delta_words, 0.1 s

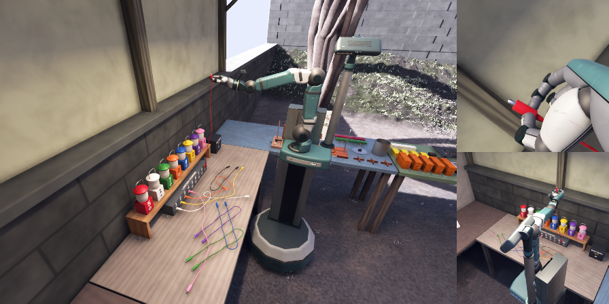R -100 272 1275, -86 -10 -49, -49 -4 87, 1, tips 20 36 106, 20 57 108, 6 46 62. Base. Camera 1752, 1 51 86, 100 -2 0

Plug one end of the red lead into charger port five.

R away 1 tipaway 0 close 1t501513492i501487492m500500500 B500500500
